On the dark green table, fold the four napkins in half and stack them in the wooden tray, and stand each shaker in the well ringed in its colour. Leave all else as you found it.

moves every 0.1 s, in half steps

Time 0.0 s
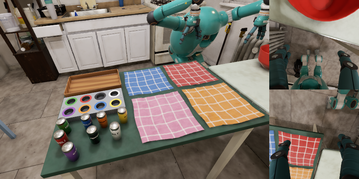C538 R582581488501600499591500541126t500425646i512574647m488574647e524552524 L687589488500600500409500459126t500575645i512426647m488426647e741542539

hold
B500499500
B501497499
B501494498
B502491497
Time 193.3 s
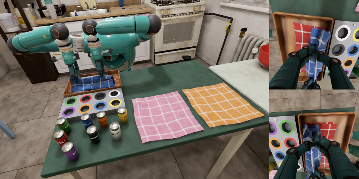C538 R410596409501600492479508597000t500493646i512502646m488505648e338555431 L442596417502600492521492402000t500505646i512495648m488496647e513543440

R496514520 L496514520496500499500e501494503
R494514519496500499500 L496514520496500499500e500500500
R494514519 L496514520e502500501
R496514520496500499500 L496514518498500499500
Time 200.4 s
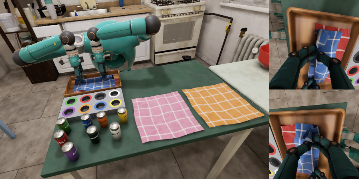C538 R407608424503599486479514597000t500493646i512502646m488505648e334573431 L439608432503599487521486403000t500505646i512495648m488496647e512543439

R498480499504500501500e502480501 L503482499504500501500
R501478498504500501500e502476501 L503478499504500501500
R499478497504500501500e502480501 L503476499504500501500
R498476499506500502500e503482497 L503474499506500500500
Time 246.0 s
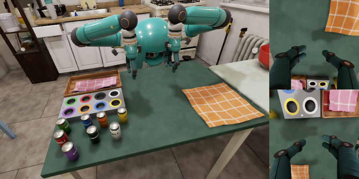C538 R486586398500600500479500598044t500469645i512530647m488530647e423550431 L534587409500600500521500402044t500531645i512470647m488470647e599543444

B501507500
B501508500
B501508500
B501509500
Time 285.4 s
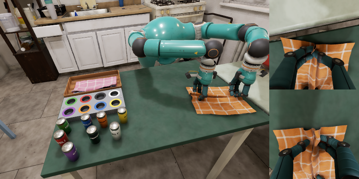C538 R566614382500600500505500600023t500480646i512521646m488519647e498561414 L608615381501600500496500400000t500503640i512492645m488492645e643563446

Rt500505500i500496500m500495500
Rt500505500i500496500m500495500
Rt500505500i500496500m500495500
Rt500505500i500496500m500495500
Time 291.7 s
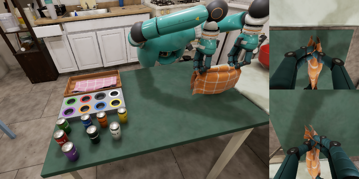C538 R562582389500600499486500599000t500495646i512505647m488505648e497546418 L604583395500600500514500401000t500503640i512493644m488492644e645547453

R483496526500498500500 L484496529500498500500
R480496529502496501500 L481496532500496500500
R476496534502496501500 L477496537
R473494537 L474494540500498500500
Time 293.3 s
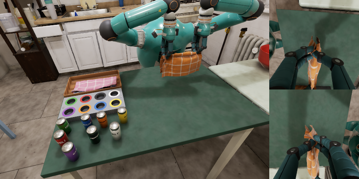C538 R531578425500600499479501598000t500495646i512505647m488505648e459543427 L573579434500600499520499402000t500503641i512493645m488493645e642537456

R454498537 L451498539
R455498534e457496528 L453498535
R458498530 L456498532
R461500529 L458498530501500503500
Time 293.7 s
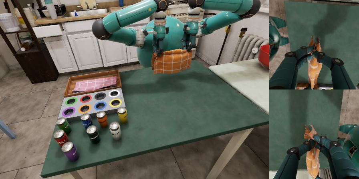C538 R522578432500600499479500598000t500495646i512505647m488505648e450543433 L563579441501600499520499402000t500503641i512493645m488493645e635534454

R465500524 L462500525
R468498521 L466500520
R473500518 L471500518
R479500514 L478500516
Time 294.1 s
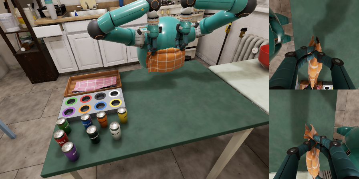C538 R514578438500600500479500598000t500495646i512505647m488505648e443544438 L555579447500600500520500402000t500503641i512493645m488493645e629532453

R487500508 L489500509
hold
L500500500
hold
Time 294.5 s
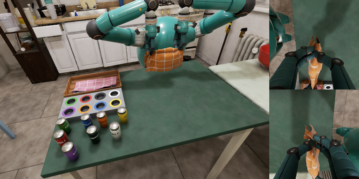C538 R512578439500600500479500598000t500495646i512505647m488505648e441545439 L553579448500600500521500402000t500503641i512493645m488493645e628532453

hold
hold
B500498500
B499494500
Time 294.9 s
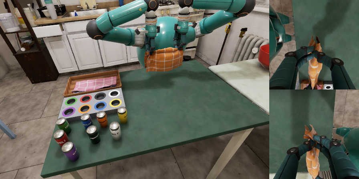C538 R512578439500600500479500598000t500495646i512505647m488505648e441544439 L553579448499600500520500402000t500503641i512493645m488493645e627532453

L498500499 B498490500
B498487500
B497485500
B497482500
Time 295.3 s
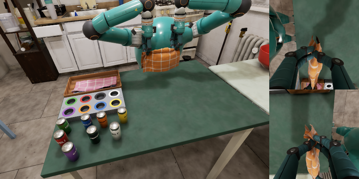C538 R506578439500600500479500598000t500495646i512505647m488505648e436544439 L547579448499600500520500402000t500503641i512493645m488493645e622532453

R500500500 B496479500
B496476500
B496473500
B495471501
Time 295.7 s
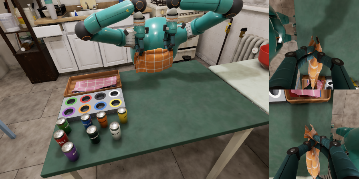C538 R497578439500600500479500598000t500495646i512505647m488505648e425544438 L538579448499600500520500402000t500503641i512493645m488493645e611532452

B494470501
B494468500
B494466500
B494464500
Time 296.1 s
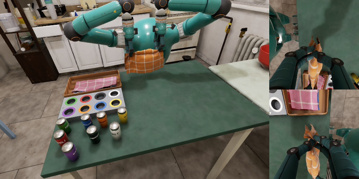C538 R481578438500600500479500598000t500495646i512505647m488505648e411544438 L523579447499600500521500402000t500503641i512493645m488493645e597532452

B494463500
B494463500
B493462500
B493461501
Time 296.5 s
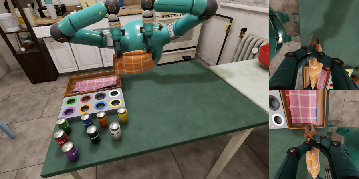C538 R465578437500600500479500598000t500495646i512505647m488505648e394544437 L506579446499600500521500402000t500503641i512493645m488493645e580532451

B494461501
B494462500
B493463500
B493463500
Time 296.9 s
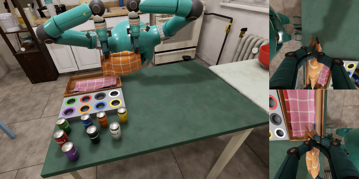C538 R447578436500600500479500598000t500495646i512505647m488505648e377544436 L489579445499600500521500402000t500503641i512493645m488493645e563532450

B494464500
B494466500
B495468500
B495470501
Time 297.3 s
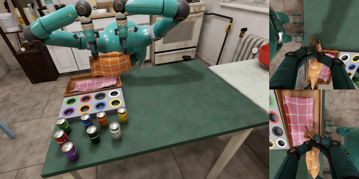C538 R432578436500600500479500598000t500495646i512505647m488505648e361544435 L473579445500600500521500402000t500503641i512493645m488493645e547532450

B495472501
B495474500
B496476500
B497480500
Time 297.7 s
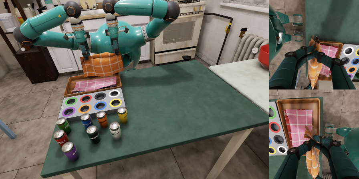C538 R420578435500600500479500598000t500495646i512505647m488505648e350544435 L461579445500600500521500402000t500503641i512493645m488493645e536532449

B497482500
B497485500
B498488500
B499492500
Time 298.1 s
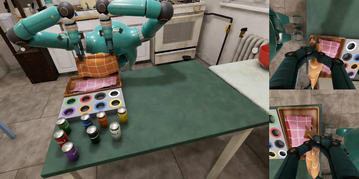C538 R413578435500600500479500598000t500495646i512505647m488505648e343544434 L454579444500600500521500402000t500503641i512493645m488493645e529532449

B499495500
hold
hold
hold
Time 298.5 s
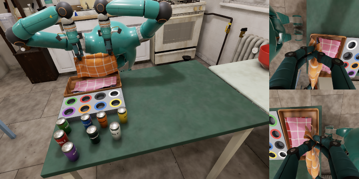C538 R412578435500600500479500598000t500495646i512505647m488505648e341544434 L453579444500600500521500402000t500503641i512493645m488493645e527532449

hold
hold
hold
hold
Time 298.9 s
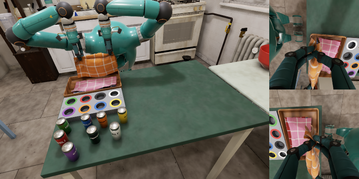C538 R412578435500600500479500598000t500495646i512505647m488505648e341544434 L453579444500600500521500402000t500503641i512493645m488493645e527532449

hold
hold
hold
hold
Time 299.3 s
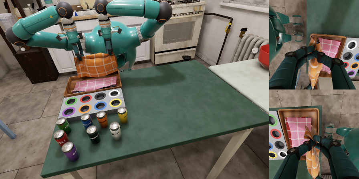C538 R412578435500600500479500598000t500495646i512505647m488505648e341544434 L453579444500600500521500402000t500503641i512493645m488493645e527532449

hold
hold
R496502501502500501500 L496502499502500501500
R492504504504500501500 L492502499504500501500
R491504503504500501500 L490504499504500499500
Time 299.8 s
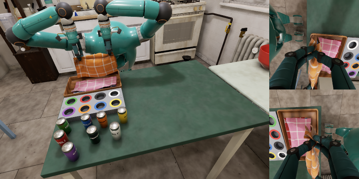C538 R411578435499600501479499598000t500495646i512505647m488505648e341545435 L452579444499600501521502402000t500503641i512493645m488493645e527532449

R491504503504500501500 L491506497506500500500
R491506503506500500500 L491506497506500502500
R491508503508500501500 L491508497506500502500
R491510501508500503500 L491510497506500500500
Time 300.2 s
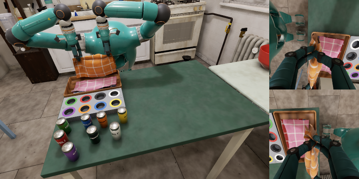C538 R409580436499600506479494598000t500495646i512505647m488505648e339546436 L450581444499600506521506402000t500503641i512493645m488493645e525534447

R492512499506500502500 L491512497508500501500
R494514498506500500500 L493512496508500503500
R495516496508500501500 L496516494508500503500
R496518494508500503500 L497518495508500503500
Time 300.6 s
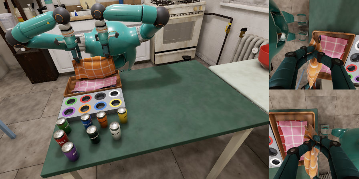C538 R407583436498599511479489597000t500495646i512505647m488505648e338548436 L448584443498599512521512403000t500503641i512493645m488493645e524537445

R497518495508500503500 L499518496508500503500
R500518494508500503500 L500520494506500502500
R501520492506500502500 L503520492506500500500
R503520491506500500500 L503518491506500500500
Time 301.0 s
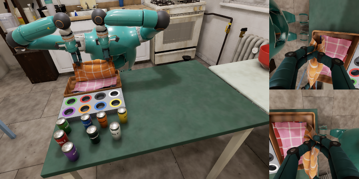C538 R407586435496599516479484596000t500495646i512505647m488505648e338550435 L448587442496599516520516404000t500503641i512493645m488493645e524540443

R503520491506500500500 L502518488506500502500
R502518486504500501500 L502518486504498501500
R503518484504500501500 L505518485504500501500
R505516485504500501500 L505518485504500501500
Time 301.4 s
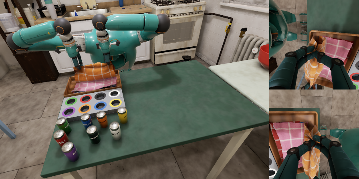C538 R408591432495598520479479596000t500495646i512505647m488505648e339552433 L449592439496598521520521404000t500503641i512493644m488493645e525544442

R504516482504500501500 L504516482504500501500
R504516482504500501500 L504516480506500502500
R504516482506500502500 L504516480506500500500
R504514480506500500500 L504514480504500499500
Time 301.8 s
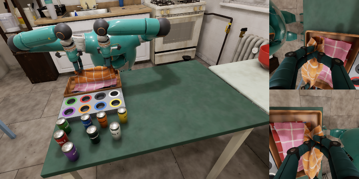C538 R409595428494597524479475595000t500495646i512505647m488505648e341554431 L450595435495597525520525405000t500503641i512493644m488493645e525548440

R504514480504500499500 L504514482504500501500
R504514482504500501500e506500494 L504514482504500501500
R504514482 L504514480504500501500
R504512482502500501500 L504512482
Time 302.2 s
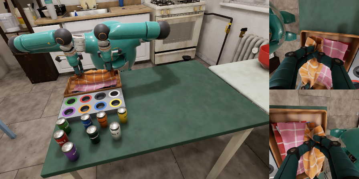C538 R409597424494596527479472594000t500495646i512505647m488505648e342554429 L451598431494596527520528406000t500503641i512493644m488493645e525551439

R504512482 L504512482502500501500
R504512482502500501500 L504512482502500501500
R504512482504500501500 L506512483502500501500
R504510482 L506510483503500499500
